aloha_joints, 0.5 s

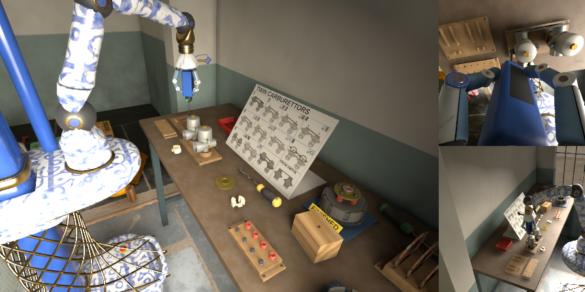R joints 9 16 27 95 -8 71 150, 487 94 1089, 0 -1 -100, -66 -75 1, 40, tips 0 -26 144, 26 14 145, -25 14 145. Torso joints 536. Base. Camera 93 -814 1410, 44 73 -52, 86 -51 2
[0.163, 0.277, 0.468, 1.655, -0.135, 1.244, 2.621, 0.28, 0.000, -0.026, 0.144, 0.026, 0.014, 0.145, -0.025, 0.014, 0.145, 0.536, 0.000, 0.000, 0.000]

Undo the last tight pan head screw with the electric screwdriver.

[0.164, 0.267, 0.467, 1.632, -0.129, 1.273, 2.615, 0.18, 0.000, 0.002, 0.129, -0.012, -0.007, 0.119, 0.013, -0.007, 0.118, 0.537, 0.000, 0.000, 0.000]
